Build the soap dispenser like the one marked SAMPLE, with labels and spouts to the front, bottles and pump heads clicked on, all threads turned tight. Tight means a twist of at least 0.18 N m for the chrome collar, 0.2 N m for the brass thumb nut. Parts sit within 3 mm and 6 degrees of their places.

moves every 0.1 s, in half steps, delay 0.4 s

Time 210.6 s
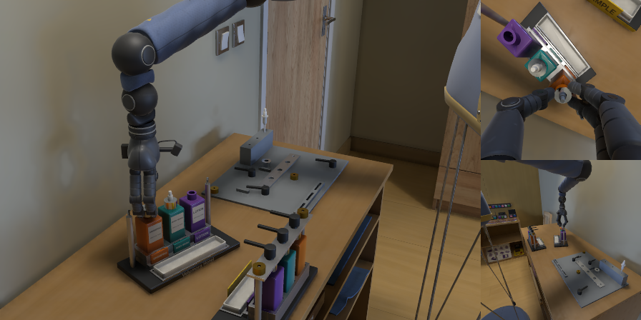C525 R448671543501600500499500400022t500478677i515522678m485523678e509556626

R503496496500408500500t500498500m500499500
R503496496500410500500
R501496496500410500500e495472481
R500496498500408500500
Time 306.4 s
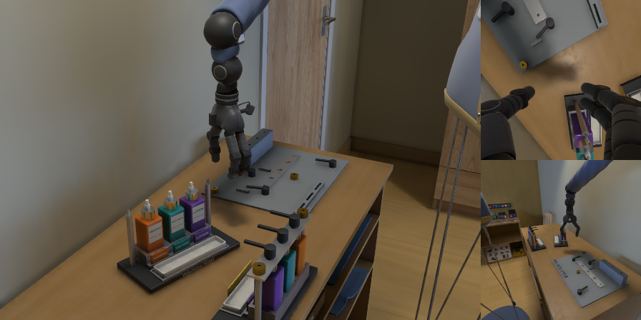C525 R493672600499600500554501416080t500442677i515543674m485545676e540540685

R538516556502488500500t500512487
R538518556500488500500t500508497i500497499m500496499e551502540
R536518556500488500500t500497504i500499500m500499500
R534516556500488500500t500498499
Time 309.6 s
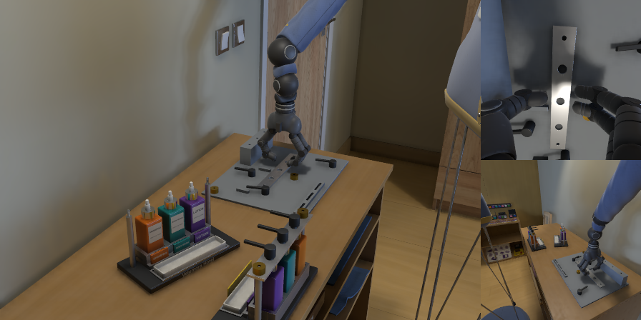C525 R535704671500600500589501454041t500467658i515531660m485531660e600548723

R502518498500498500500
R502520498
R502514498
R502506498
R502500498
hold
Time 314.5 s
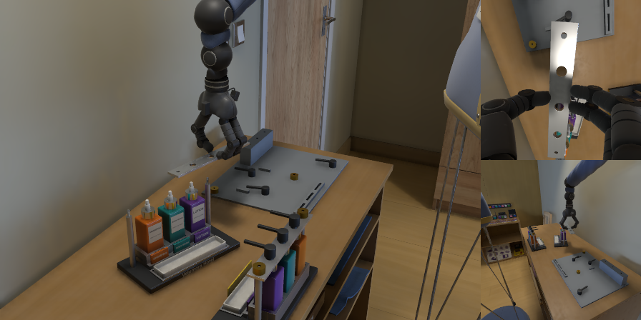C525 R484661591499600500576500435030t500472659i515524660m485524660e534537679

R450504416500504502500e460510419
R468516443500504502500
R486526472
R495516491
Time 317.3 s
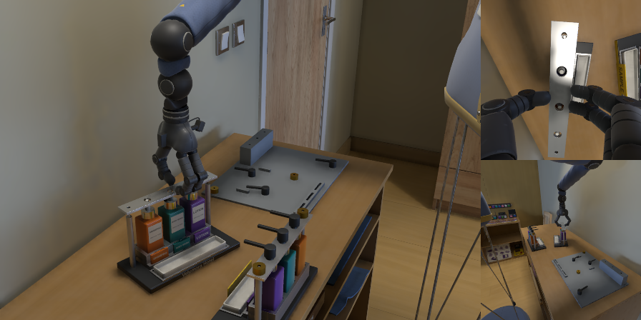C525 R464667557498600500569501428030t500472659i515524660m485524661e514543646

R502506498
R502506498
R502506498
R502506498
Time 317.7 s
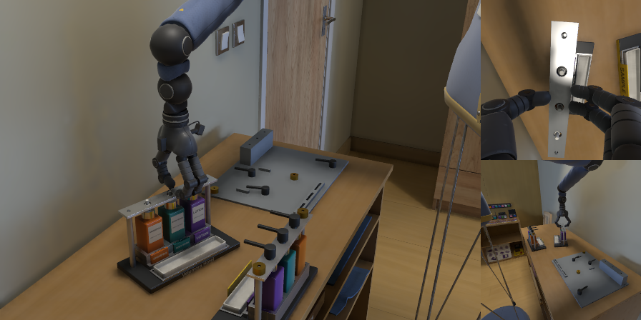C525 R463670557498600500569501428030t500472659i515524660m485524661e514545645

R502496498
hold
hold
hold
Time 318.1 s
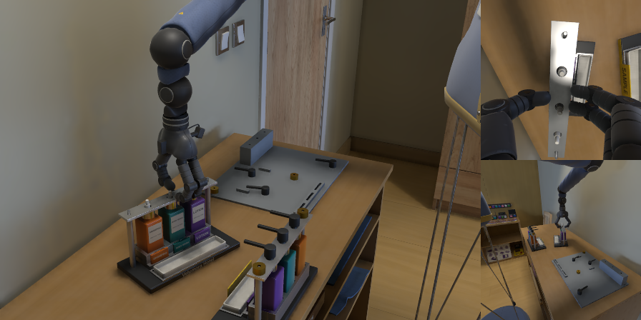C525 R463671557498600500569501428030t500472659i515524660m485524661e514546645

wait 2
Rt500509496i500493498m500492497
Rt500504498i500497499m500497499
Rt500499500i500501500m500501500
Rt500498500i500502500m500502500
Rt500496500i500504500m500504500
Rt500496500i500505500m500506500
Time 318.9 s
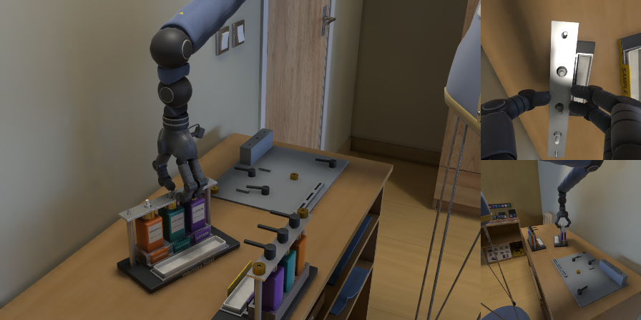C525 R463671557498600500569501428030t500472659i515524661m485524661e514546645

Rt500498500m500504500
Rm500502499
hold
R502496498t500501500i500500499
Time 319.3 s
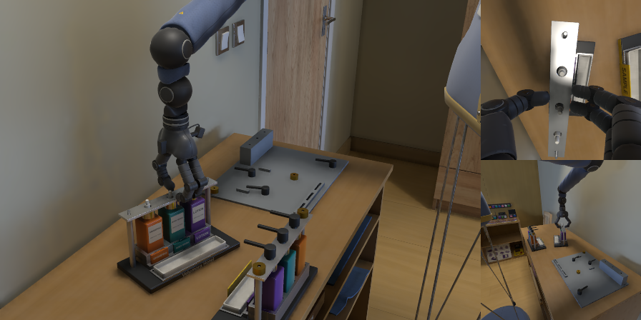C525 R463671557498600500569501428035t500470659i515527661m485527661e514546645

R502494498
R503480496
R504460499
R509450522
R515450551500498498500
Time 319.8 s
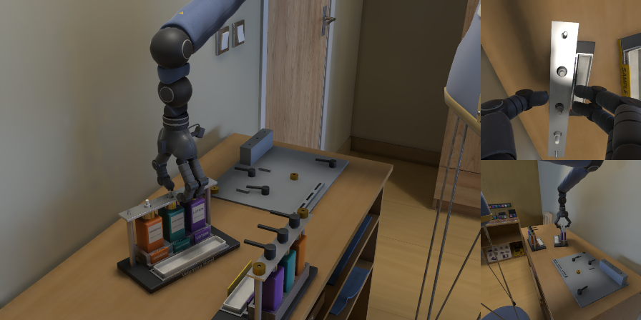C525 R463671557498600500569501428038t500469659i515529660m485530660e514546645

R521466576
R525484591e539490575
R524496597500498500500e545492578
R524500597e544496573
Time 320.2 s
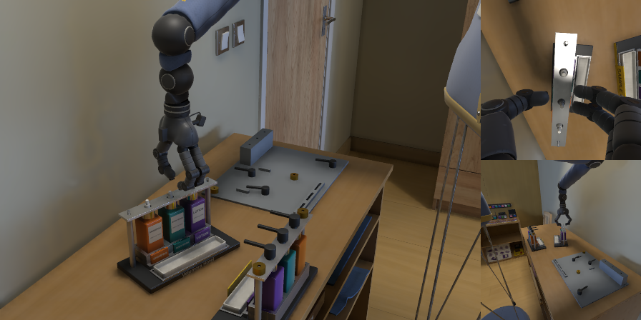C525 R464663561498600500569501428038t500469659i515529660m485530660e515542648

R525504593502498498500e545500565
R527510593e549506566
R525516591e551508564
R527524591500498498500e552514560
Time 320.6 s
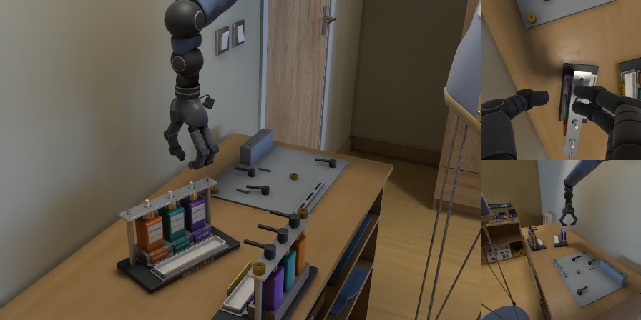C525 R469660581498600499571501429038t500469659i515529660m485530660e524539665

R521528590e549512554
R523544586e545516547
R521554576
R518562569502498500500
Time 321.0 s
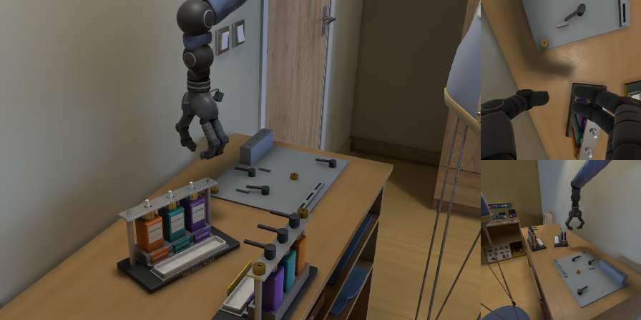C525 R474664602499600500571500430038t500469659i515529660m485530660e535539680

R516578553
R512584542
R510588530500498502500e506542501
R507588519e499540494
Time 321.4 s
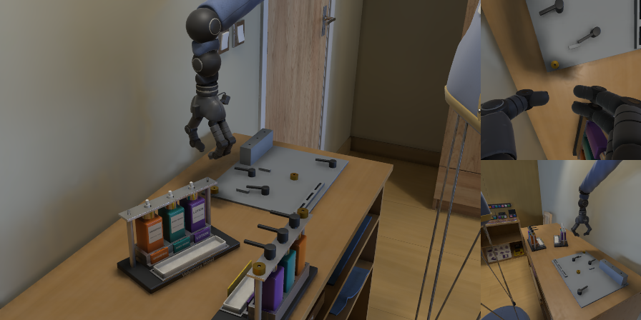C525 R479675621500600500572500431038t500469659i515529660m485530660e546542691

R505568507
R504544501
R502524498
R502506498
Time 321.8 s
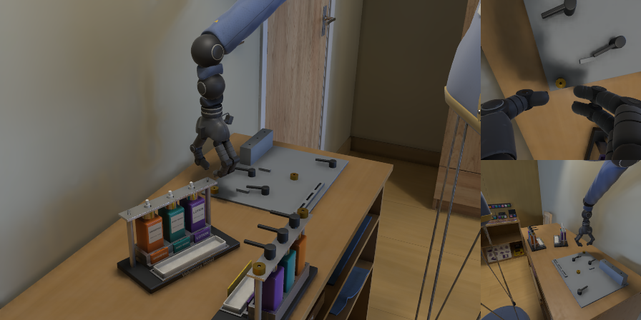C525 R481695630500600500573500432038t500469659i515529660m485530660e549551693

R502498498
hold
hold
hold
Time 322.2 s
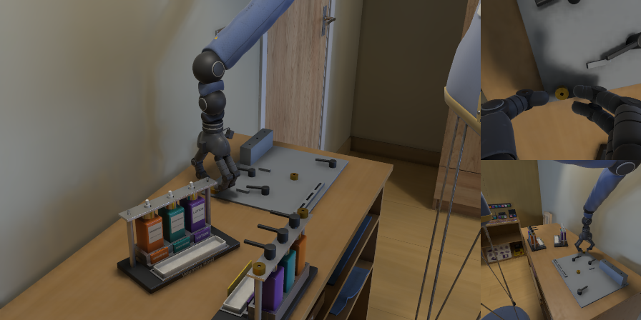C525 R481704631500600500573500432038t500469659i515529660m485530660e548556691

hold
hold
hold
R500496498
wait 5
R504508499t500501500m500499500
R504518499t500504499i500497499m500497499
R504520499502500500500t500501500i500499500m500499500
R502514498t500504498i500497499m500497499
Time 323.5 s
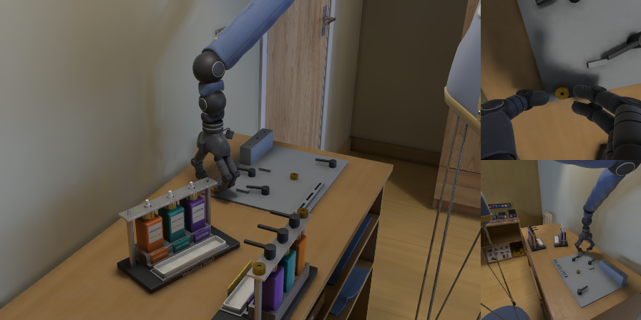C525 R481704631500600500573500432038t500469659i515529660m485530660e548557691

R503506496t500502500i500498500m500498500
R503500496t500501500
Rt500500501i500499501
Rt500501500i500498500m500498500
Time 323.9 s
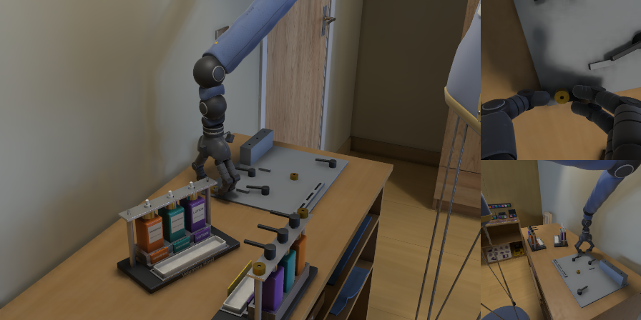C525 R481708631500600500573501432034t500471658i515528659m485528660e547559690

Rt500503501i500497501m500496501
Rt500504500i500495500m500496500
Rt500504500m500495500
Rt500503500i500495500m500495500
Rt500503500i500495500m500495500
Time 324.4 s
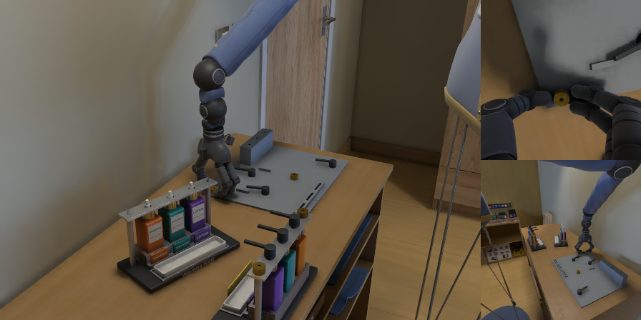C525 R481709631500600501573501432030t500473658i515525660m485525660e547559690

Rt500503500i500495500m500495500
Rt500503500i500495500m500495500
Rt500499500i500495500m500499500
Rt500500499i500500499m500499499
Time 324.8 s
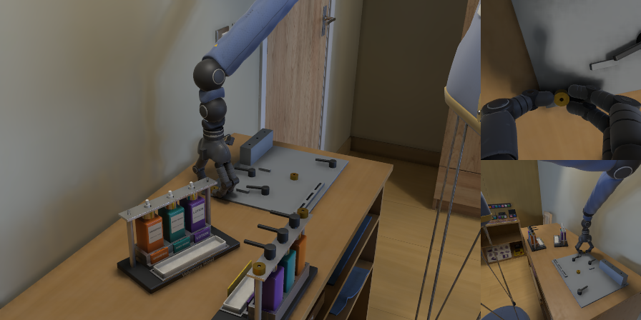C525 R481709631500600501573501432020t500478659i515520660m485520660e547559690

Rt500503498i500499499m500498499
Rt500505497i500499498m500497498
Rt500504498i500498499
Rt500504499i500497499m500496499
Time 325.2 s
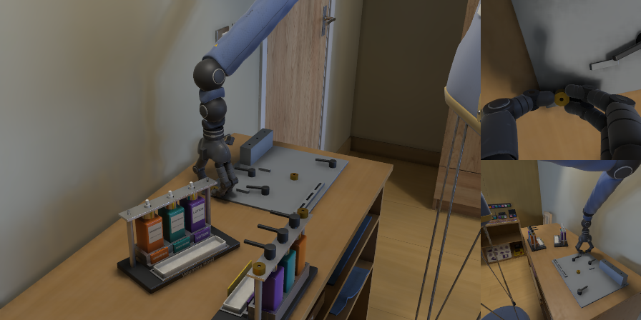C525 R481709631500600501573501432015t500478659i515516660m485517661e547559690

hold
hold
R502474498500498500500m500496498
R503448496500494500500
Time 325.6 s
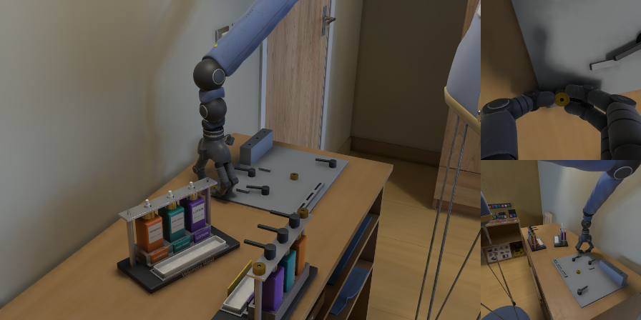C525 R481709631500600501573501432014t500480658i515516660m485517660e547559690

R500420490500488500500e502458510
R496402483500484498500t500504498i500496498m500495497e493448503
R490396472502482498500t500505498
R486398459502480498500i500495498m500494497
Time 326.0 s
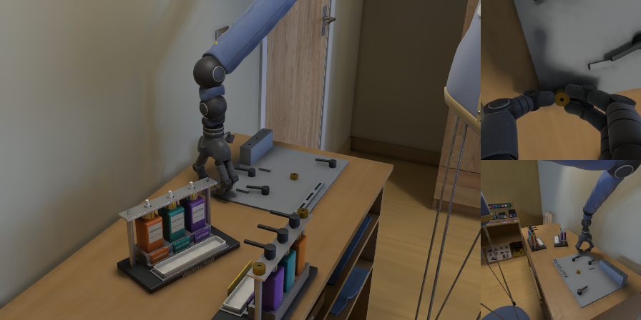C525 R481706631500600501574501433014t500480658i515516660m485517661e547559690

R480406446500480498500
R473416435501480496500
R469430423501480496500e451468450
R465440412500482498500e442470439
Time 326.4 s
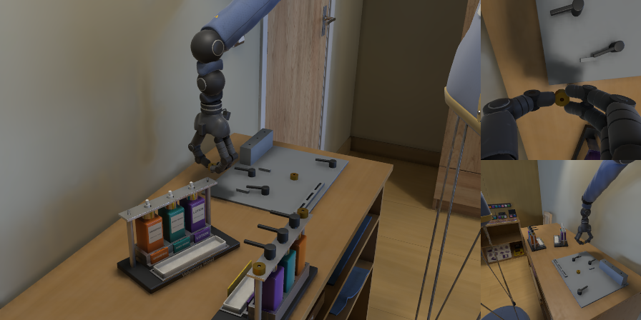C525 R480686626499600501582501442014t500480658i515516660m485517660e547548692

R463454408500482498500
R464464406500482498500
R462476403500482500500
R462484401500480500500
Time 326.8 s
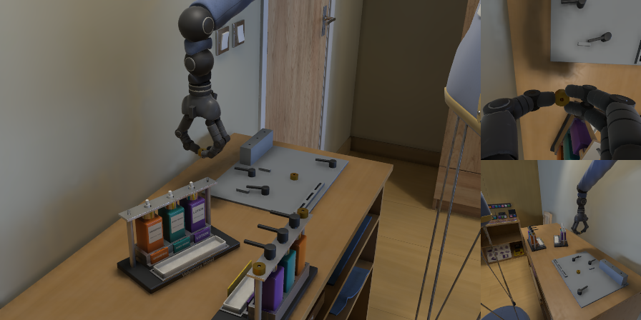C525 R473669611501600501589500455013t500480658i515516660m485516660e540540685

R461488399500480500500e445498411
R460492401500482500500t500503499i500497498m500496498e447496409
R461496399500482500500e449502407
R463498399500482500500e454508404
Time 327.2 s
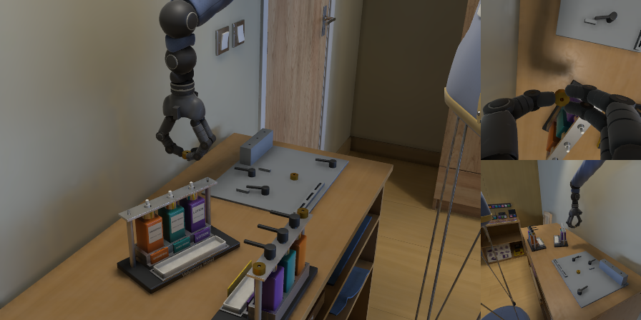C525 R464662590502600501595499468013t500480658i515516660m485516660e527536670

R460496401498480500500i500496498m500495497e460504403
R460496401498480500500e463504399
R460496401500482502500t500504499e465510398
R462496401500482502500i500495497m500494497e471512397
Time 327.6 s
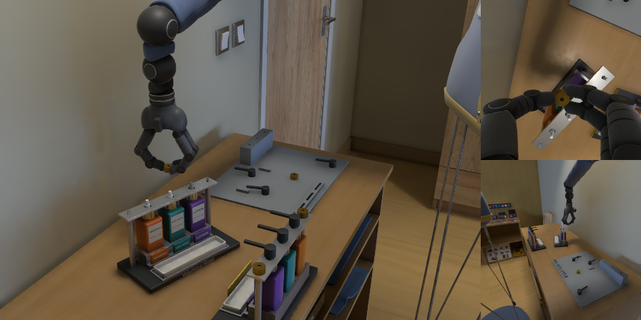C525 R455662568503600501598497483014t500480658i515516660m485517660e516536649

R462498401500482502500t500505498e474510391
R463502408500482500500t500504498m500495497
R476512434500486500500t500503499i500496498
R487520464500492502500t500504499
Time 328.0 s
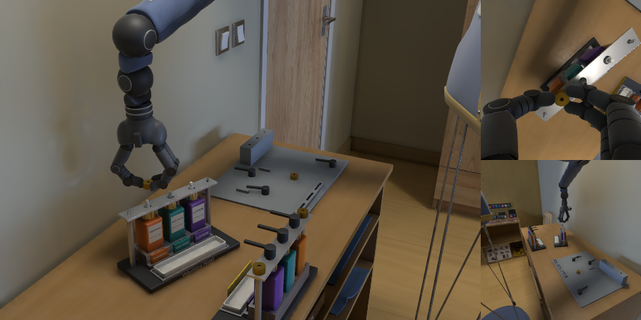C525 R446662546504600501600496497014t500480658i515516660m485516660e507536627

R496514487m500494497
R502504498t500503499i500497498m500496497
hold
hold
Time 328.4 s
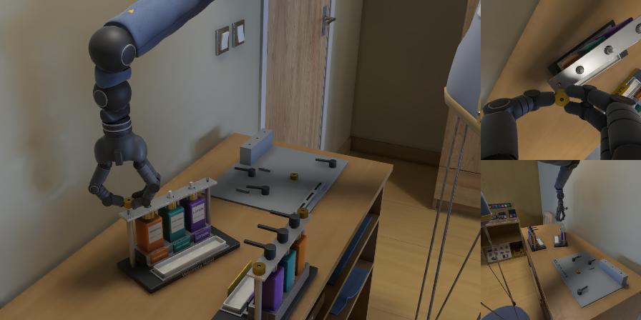C525 R439664529504600502599495509014t500480658i515516660m485516660e503538605

hold
hold
hold
hold
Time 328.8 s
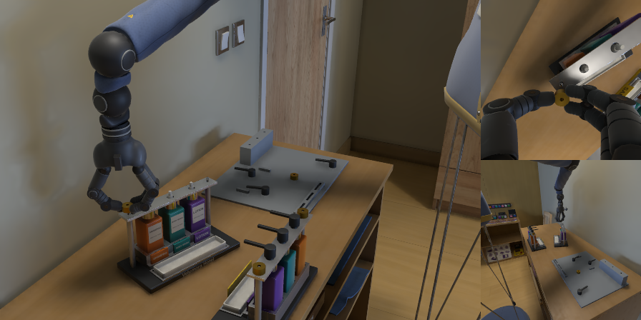C525 R438666529504600501599496510014t500480658i515516660m485517660e503539603

hold
hold
hold
R502496502500498500500
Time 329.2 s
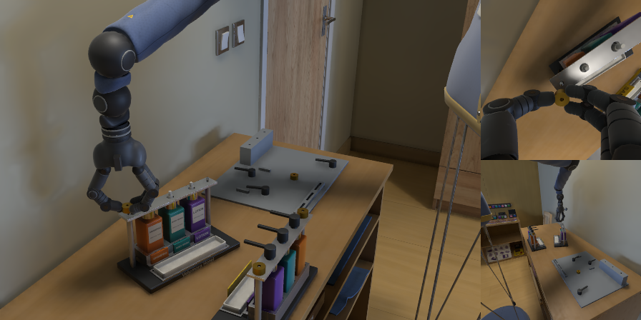C525 R438666529503600501599496510014t500480658i515516660m485517660e503540603

R501496506
R500498510498500500500
R500498510
R500496510
R501496508
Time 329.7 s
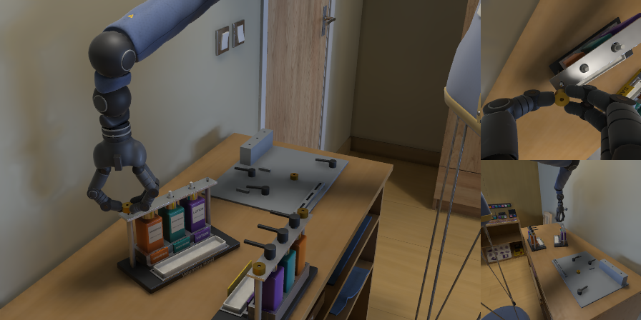C525 R438666529504600501599496510014t500480658i515516660m485517660e503539603

R503498509
R503500507
R502504502
R502506498
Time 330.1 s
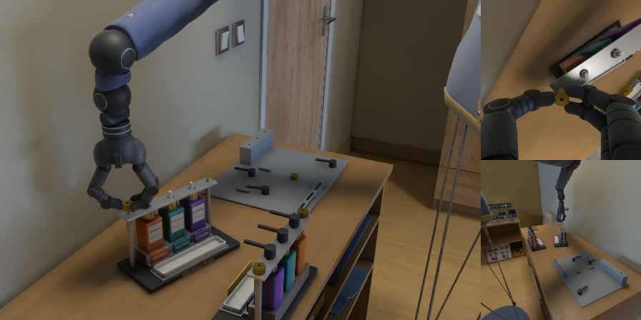C525 R438666532504600500599496510014t500480658i515516660m485517660e503539606

R503506496
R502504498
R502504498
R502506498
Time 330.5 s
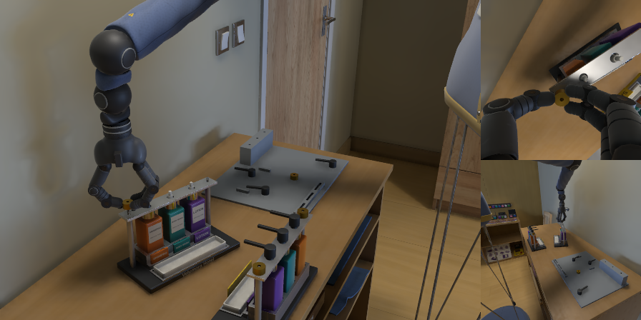C525 R438666533504600500599496510014t500480658i515516660m485517660e504540607

R502506498
R502504498
R502504500
R502496498i500496498m500495498
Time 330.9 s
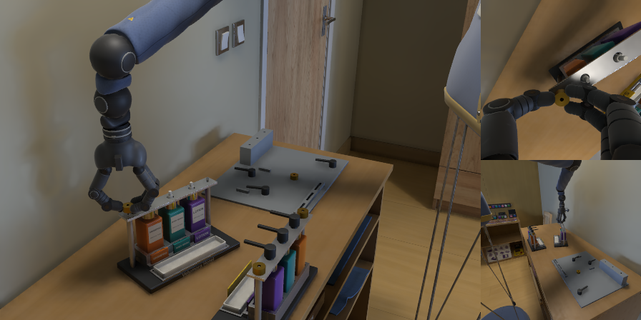C525 R438668533504600500599496510014t500480658i515516660m485517660e504541607

Rt500504499m500494498
hold
hold
hold
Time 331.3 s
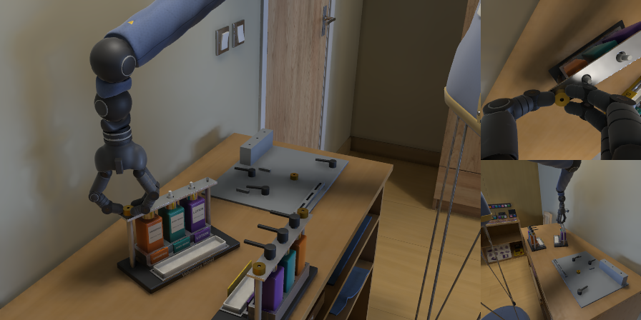C525 R438670533504600500599496511014t500480658i515516659m485517660e504542606

hold
R502496500500514500500t500503499m500495497
R502496500500532500500
R502498500500560500500
R502498500500586500500t500504498m500494497
R502498500500596500500t500505498i500495498m500493497
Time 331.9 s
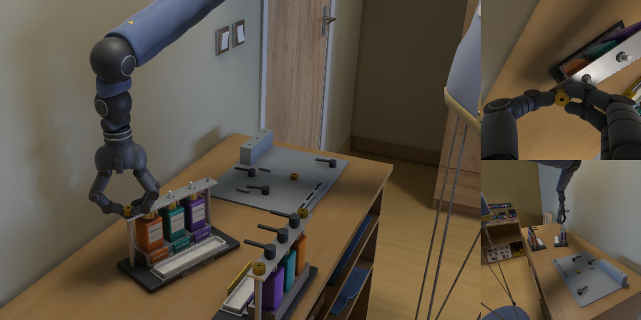C525 R438670533504600500600496509014t500480659i515516660m485517660e504542606

R502498500500598500500
R502498500500598500500e504532511
R502498500500598500500t500504498m500493496
R502498500500596500500
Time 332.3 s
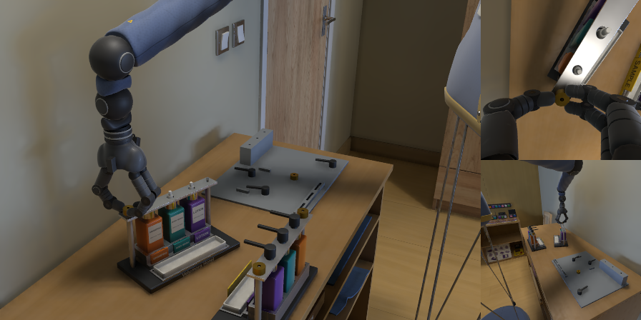C525 R438670533503600498591496459014t500480658i515516660m485517660e504547610

R502498500500596500500
R500498500502596500500
R500498498502596500500
R500498498500580500500e503522496
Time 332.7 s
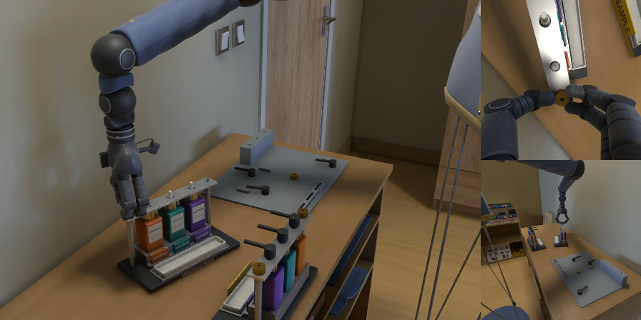C525 R438670533501600496540496408014t500480658i515516660m485517660e506554614

R500498500500542500500
R500496500500512500500
hold
hold
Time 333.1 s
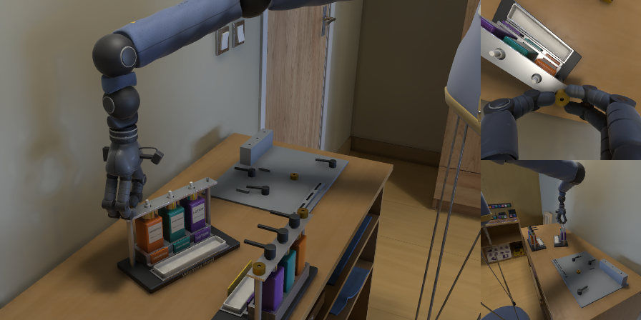C525 R438670533499600496470496405014t500480658i515516660m485516660e507561616

R502500498504498499500t500503499i500497498m500496498e493490477
R502500498509494497500t500501500i500499500m500499500e490482462
R503500496507490497500t500499500i500501500m500501500e491478468
R502500498502480498500t500498500i500503500m500503500e492474483
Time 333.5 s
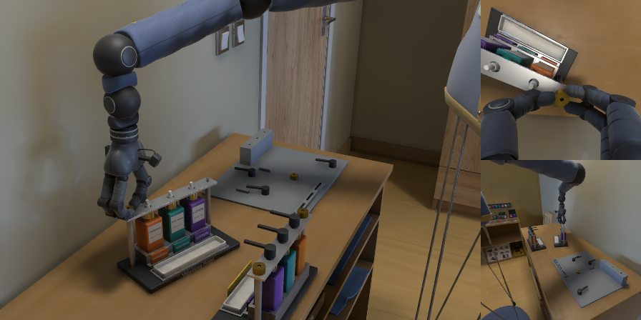C525 R438670533498600496459496409014t500480658i515516660m485516660e508562617

R504500501502448500500t500497500i500504500m500504500e492466485
R502498500502416500500
R502496498500402500500t500499500i500502500m500502500
R502496498500400500500m500501500e494468485
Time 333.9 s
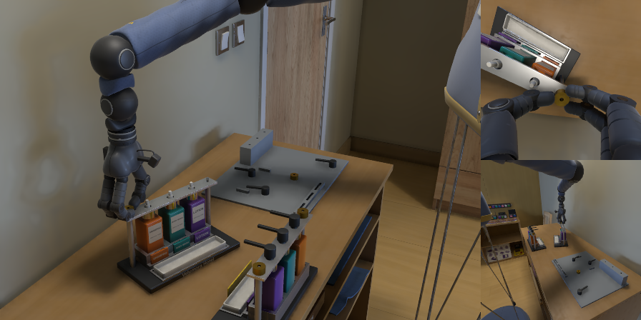C525 R438670533500600500464500407015t500479659i515517660m485517660e506558613

R502496498500400500500i500501500m500501500
R502496498500400500500
R502498500500400500500
R500496498500398500500
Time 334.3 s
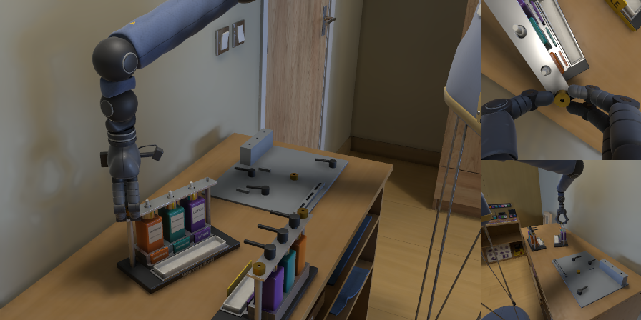C525 R438671534500600500526500403021t500476659i515520660m485520660e505551612

R502496498500398500500e497464479
R503496496500398500500
R503496496500424500500
R502496498500466500500
